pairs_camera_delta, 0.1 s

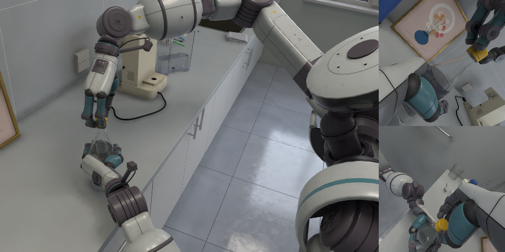R -234 -21 946, -12 83 55, -25 51 -82, 27, tips 12 33 152, 31 78 154, 6 82 155. L -249 65 1067, 9 -46 88, 99 15 -2, 15, tips 22 -39 150, 30 -84 152, 6 -66 151. Camera 768, 12 -83 -55

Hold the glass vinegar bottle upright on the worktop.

R: position x=+5 y=-22 z=-12 rotation rx=+0.0 ry=+0.1 rz=+0.7 grip=+18 thumb thumb_x=+7 thumb_y=-9 thumb_z=+1 index index_x=-1 index_y=+15 index_z=+0 middle middle_x=+0 middle_y=+10 middle_z=+0 | L: position x=+1 y=+1 z=+0 rotation rx=+0.2 ry=-0.8 rz=-0.1 grip=+30 thumb thumb_x=-1 thumb_y=+17 thumb_z=+3 index index_x=+0 index_y=-18 index_z=+3 middle middle_x=+0 middle_y=-23 middle_z=+3
